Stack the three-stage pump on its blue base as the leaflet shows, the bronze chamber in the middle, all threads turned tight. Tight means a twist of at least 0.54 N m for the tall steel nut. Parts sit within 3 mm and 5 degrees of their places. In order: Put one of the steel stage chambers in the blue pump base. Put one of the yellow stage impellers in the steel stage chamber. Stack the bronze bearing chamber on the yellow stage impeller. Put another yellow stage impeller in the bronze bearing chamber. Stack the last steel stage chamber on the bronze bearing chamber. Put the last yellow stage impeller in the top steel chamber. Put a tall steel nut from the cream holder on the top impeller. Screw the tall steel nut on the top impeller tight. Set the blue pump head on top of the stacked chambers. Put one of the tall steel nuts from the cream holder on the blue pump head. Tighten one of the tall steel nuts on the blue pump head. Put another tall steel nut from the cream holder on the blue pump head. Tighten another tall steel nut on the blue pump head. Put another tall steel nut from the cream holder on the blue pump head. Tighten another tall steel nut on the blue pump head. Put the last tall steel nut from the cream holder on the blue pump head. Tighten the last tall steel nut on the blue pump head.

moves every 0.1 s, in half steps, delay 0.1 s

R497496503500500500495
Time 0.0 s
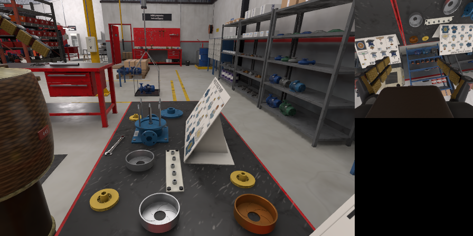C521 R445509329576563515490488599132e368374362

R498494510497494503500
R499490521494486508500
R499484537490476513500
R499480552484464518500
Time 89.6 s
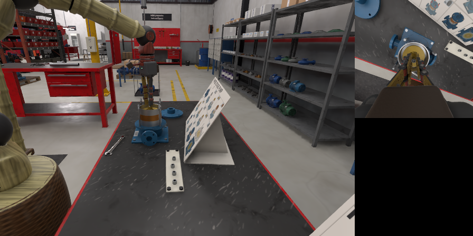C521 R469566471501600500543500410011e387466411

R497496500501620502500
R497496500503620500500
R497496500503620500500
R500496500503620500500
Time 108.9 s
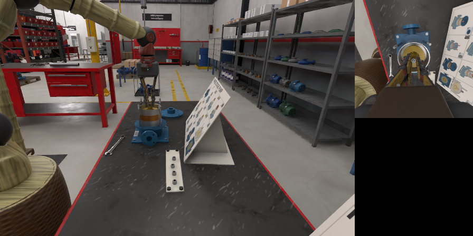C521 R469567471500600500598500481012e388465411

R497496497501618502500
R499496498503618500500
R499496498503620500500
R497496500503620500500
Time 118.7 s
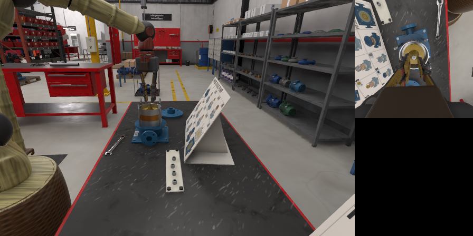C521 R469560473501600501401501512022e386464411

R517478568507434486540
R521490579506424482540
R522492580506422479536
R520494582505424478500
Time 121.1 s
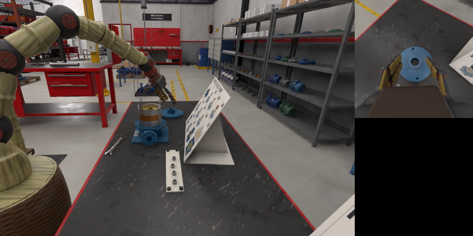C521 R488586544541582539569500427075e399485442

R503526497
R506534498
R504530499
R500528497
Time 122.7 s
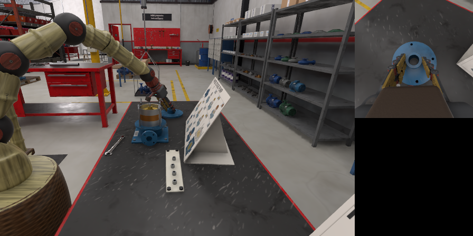C521 R489600544541582539569500427049e402490445

hold
R497476497
R499450496
R497410490
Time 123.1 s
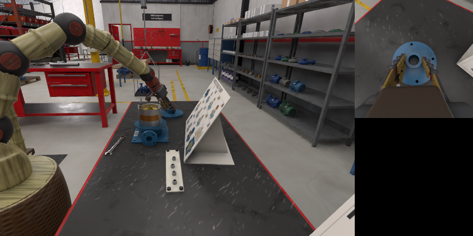C521 R489599543541583539569500427049e402490445

R494372484
R485354463
R482366447
R481380436
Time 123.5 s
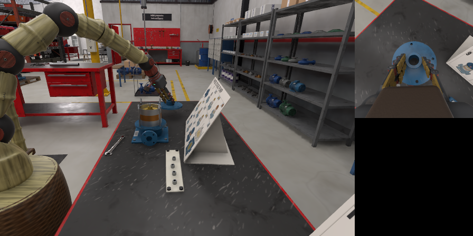C521 R488582539540583538569500427049e397481438

R479394427
R477402418
R473406411
R470420403
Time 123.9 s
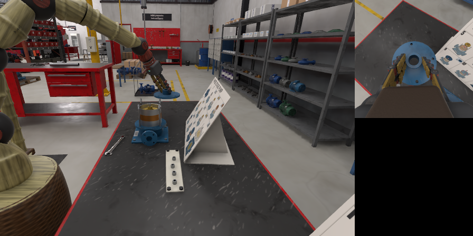C521 R483563525540583539569501427049e388470423

R469432399
R468450392
R467462390
R466472386
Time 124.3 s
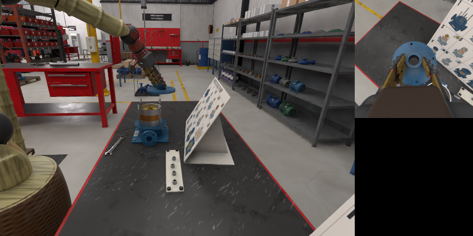C521 R477552504540583539569501427049e376462407

R467478387
R467482390
R470486400
R477490425
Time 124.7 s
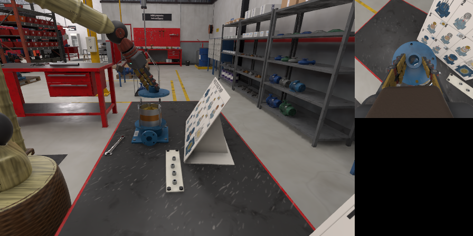C521 R469551478540583539569501428049e360459391

R486492452
R494490477
hold
R499482496500500497500
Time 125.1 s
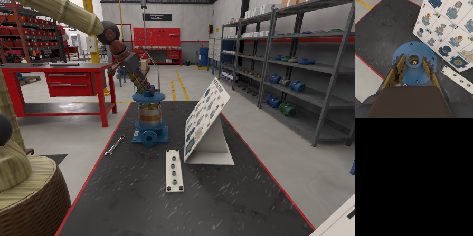C521 R467553469540583539569501427049e356459388

hold
hold
R497486497
hold
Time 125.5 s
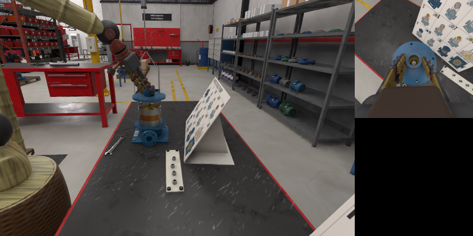C521 R467552469540583538569500427049e356459388

hold
R497486497503500497500
hold
hold
hold
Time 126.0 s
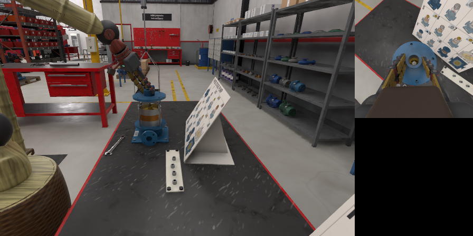C521 R467552469541582539569500427049e356459388

hold
R497490497
R497494497
R496498498500502497500
R495500497
R495500497
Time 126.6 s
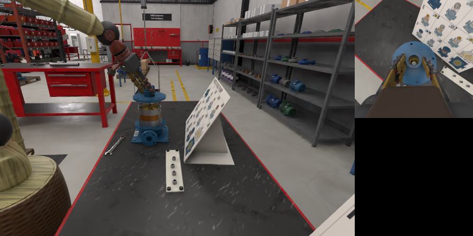C521 R467553470542582539568500427049e356459388

R497500497
R497500497500500500500
R496500495
R495500497
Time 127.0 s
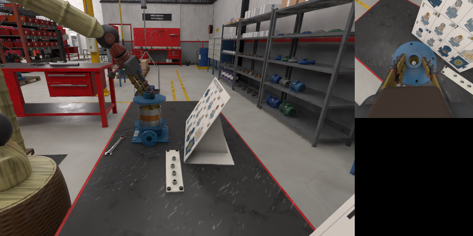C521 R467556470542583538568499427049e357459389

R495500497
R495500497
R497500497
R499500496
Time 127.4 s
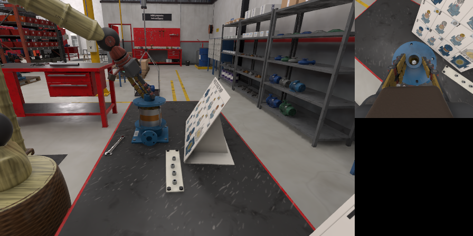C521 R467558470541583538568499427049e358460389

R496500495
R496498495
R496498495
R496500495
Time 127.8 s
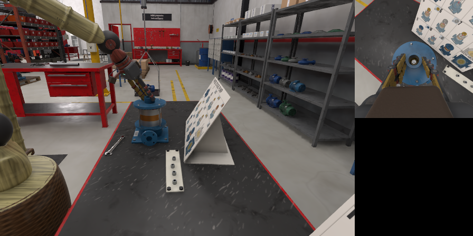C521 R467560470541583538568499427049e359460390

R496500495
R497500497
R496498495
R496498495
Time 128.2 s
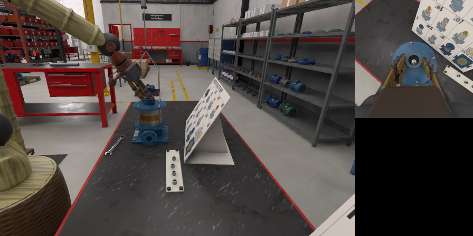C521 R467562470542583538568499427049e359460390

hold
hold
hold
R499498498500500500515
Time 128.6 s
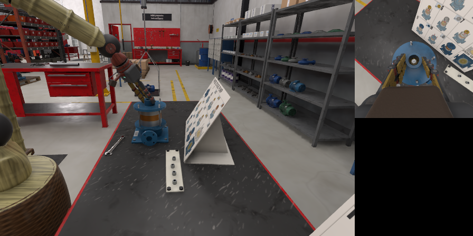C521 R467563470541582539568500427049e360460390

hold
R497496497
hold
hold
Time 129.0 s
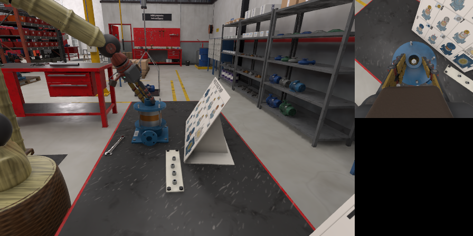C521 R467563470541582539568500427051e360460391

hold
hold
hold
hold
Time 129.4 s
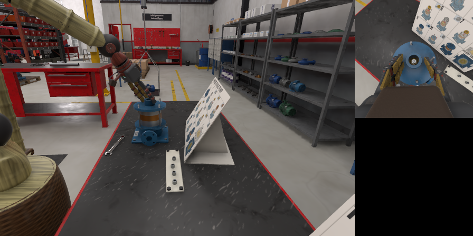C521 R467563470541583539568500427064e360460391

hold
hold
hold
R497498497
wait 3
R499478498
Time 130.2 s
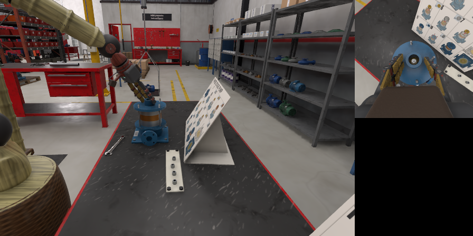C521 R467563469541583539568500427064e360460391

R499458496500500500461
R506436482500504503500
R518432462499508508500
R536448437498516517500
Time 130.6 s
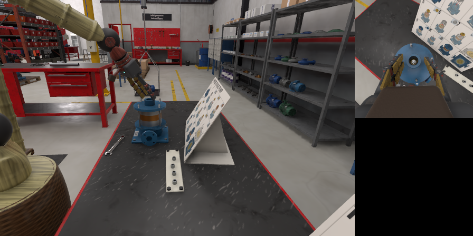C521 R468556468541583538567501426064e358459389

R548478417495522525500
R553506407493528526500
R553524410493530526500
R547540412492530525500
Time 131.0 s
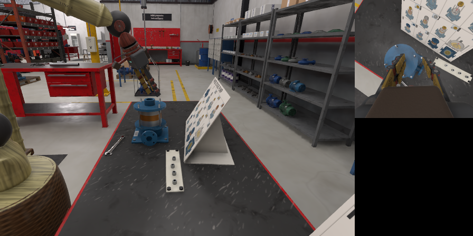C521 R477550453532589531556508417049e363458391

R545550416491528523500
R543560420491524520500
R542566425491522518500
R538570427491524518500
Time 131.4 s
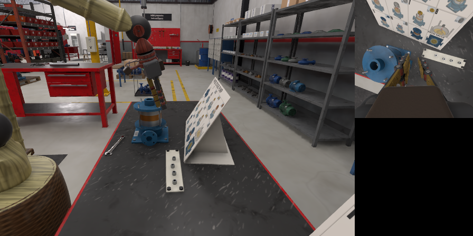C521 R487561437521596521537512408025e377460394

R538572430490526516500
R535578435490528516500
R531582443488526517500
R523584455487518516500
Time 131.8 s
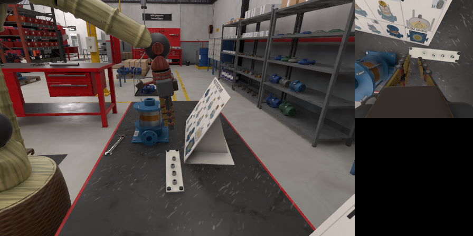C521 R495576423511599511518509402025e393466395

R516580469487510513500
R506564482489504509500
R499542493491500505500
R497518497496500501500
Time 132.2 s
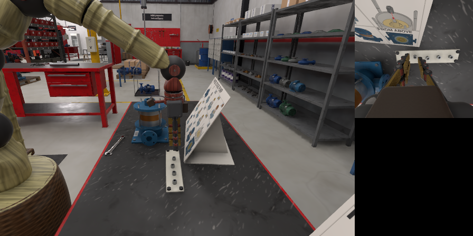C521 R499593416501600502509502400025e408473397

hold
hold
hold
R496508498
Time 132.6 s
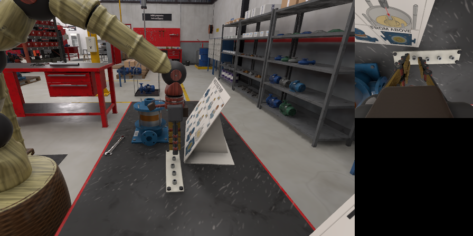C521 R499596415500600500509500400025e409474398

R493520498
R492528499
R494526499500500500484
R496522498
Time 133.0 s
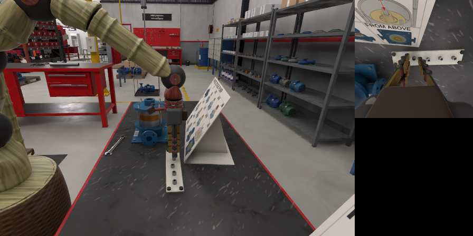C521 R499600415500600500509500400025e410475398

R497518497
hold
hold
hold
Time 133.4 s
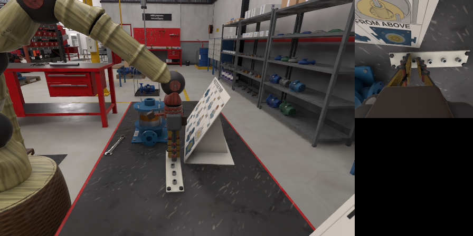C521 R498604415500600500509500400012e412477398

hold
R499498498500500500497
R499498498500500500497
hold
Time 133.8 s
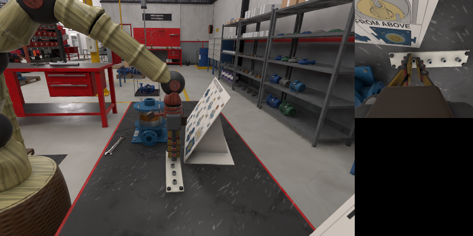C521 R498604415500600500509500400011e412477398

hold
R497474500
R496450501
R491422508500492500500
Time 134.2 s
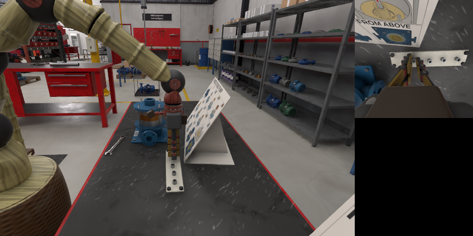C521 R498601416500600500509500400011e411476398

R484410516500476500500
R479406528500444500500
R472412536500414500500
R469420544498398501500
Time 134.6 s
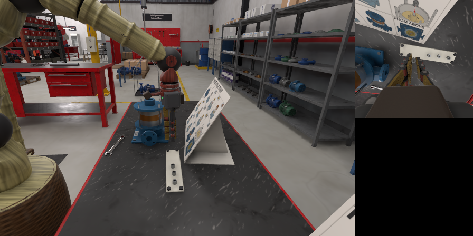C521 R495583420501600500536500407011e403470398

R467422548498394501500
R465426552498394501500
R464430553498394501500
R460438556498394501500
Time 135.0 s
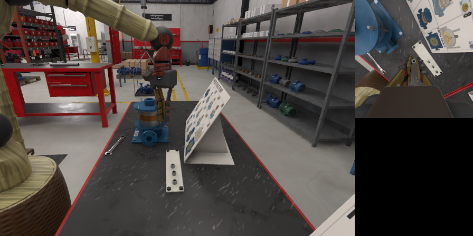C521 R488568431501600500591499458011e394465399

R457446558500396500500
R456456562500396500500
R455462565500396500500
R453470569500394503500
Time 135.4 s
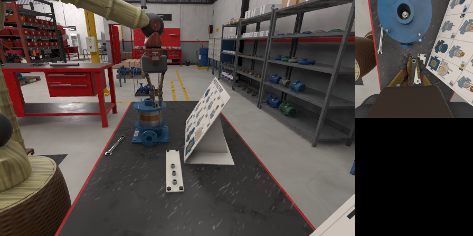C521 R479558444501600500595499533011e386462401

R450478572500394503500
R448488576500396500500
R447492577500396500500
R445496578500396500500
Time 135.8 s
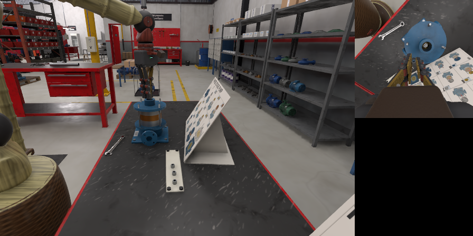C521 R469554459501600499545500589011e382461404

R447498577501396502500
R449500573501400502500
R454504567501410502500
R467512545503438500500
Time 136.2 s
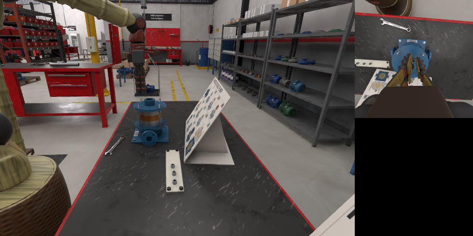C521 R458555476500600499473501596011e380462408

R482520522503468500500
R494512505503488500500
R497502500
R499496498500500500500
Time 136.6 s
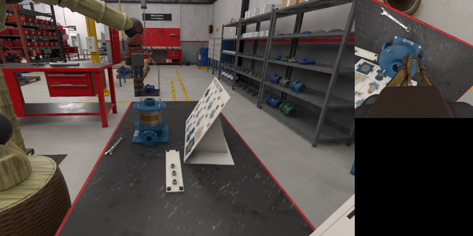C521 R455558481500600500452500588011e380462411

hold
hold
R497498497
R499500498
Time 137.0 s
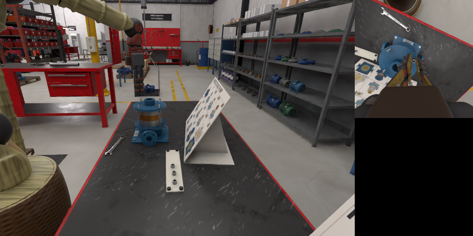C521 R455558481500600500452500588011e380462411

R503504500
R505506503
R505506503
R504506502
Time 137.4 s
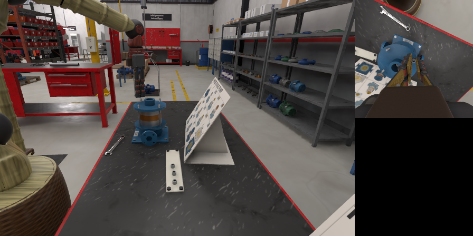C521 R456560481500600500452500588011e381463412

R503506500
R502506499
R499508498
R499508498
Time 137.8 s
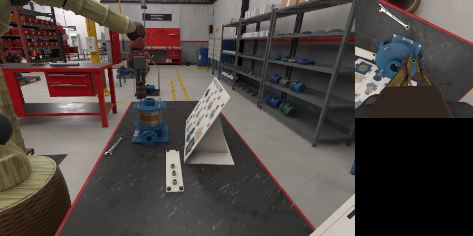C521 R456562482500600500452500588011e382463413

R499508498
R499508498
R497508497
R497504497
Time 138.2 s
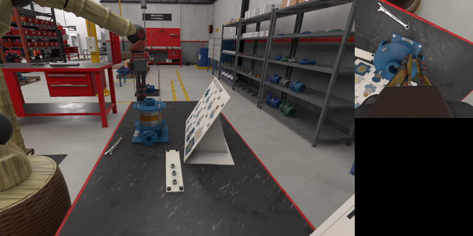C521 R456564482500600500452500588011e383464413

hold
hold
R499496498
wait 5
R499498498503548500500
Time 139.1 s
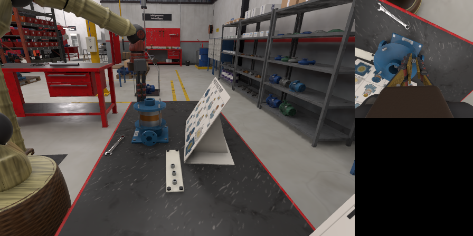C521 R457564482500600500452500588011e383464413

R499498498503598500500
R499498498501620502500
R500498497501620502500
R500498497501620502500
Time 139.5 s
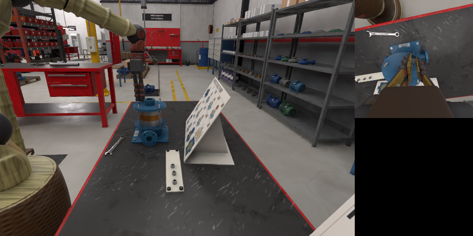C521 R457564482500600500517500599011e383464413

R497498497501620502500
R497498497501620502500
R497498497503620500500
R497498497503620500500
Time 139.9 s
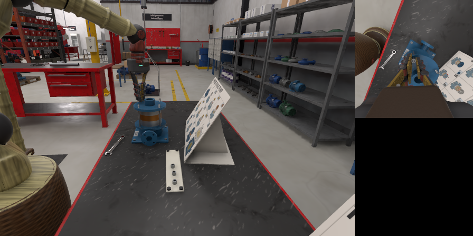C521 R457564482500600500587500550011e383464413

R497498497501620502500
R496498498501620502500
R496498498501620502500
R496498498501620502500
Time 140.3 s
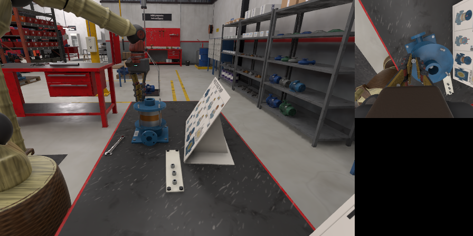C521 R457564482501600500594499466011e383464413

R496498498501620502500
R496498498503620500500
R494498499503620500500
R494498499504620502500
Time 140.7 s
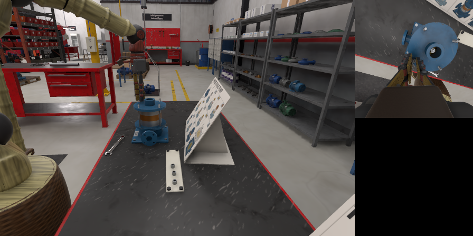C521 R457564482501600500533499406011e382464413

R496498501504620502500
R496498501504620502500
R496498501501620502500
R497498500501620502500
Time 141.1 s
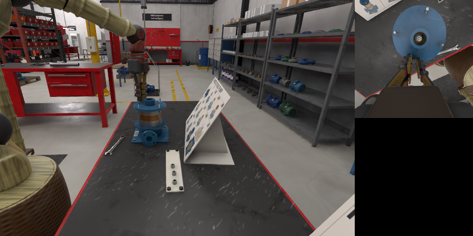C521 R456564482500600500449500414011e382464413

R498498501503620500500
R498498501503620500500
R498498501503620500500
R498498501503620500500
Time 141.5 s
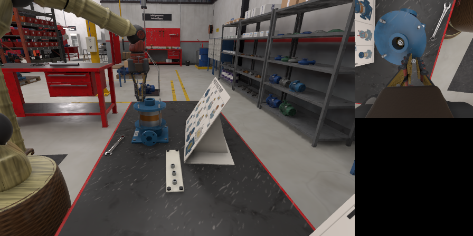C521 R456564482500600499401500484011e383464414

R498498501503614500509
R500498500503582500500
R500498500503542500500
R500496500502508499500
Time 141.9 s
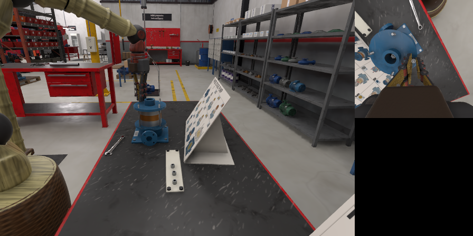C521 R456564482500600499414500551011e383464414

R497496500502480499500
R496494498502438499500
R497494497502404499500
R497494497500386500500
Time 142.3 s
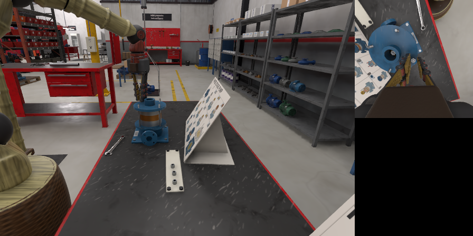C521 R456564482500600500403500526020e383464413

R497496497499384498500
R497496497499384498500
R497496497499382498500
R497496497500382500500
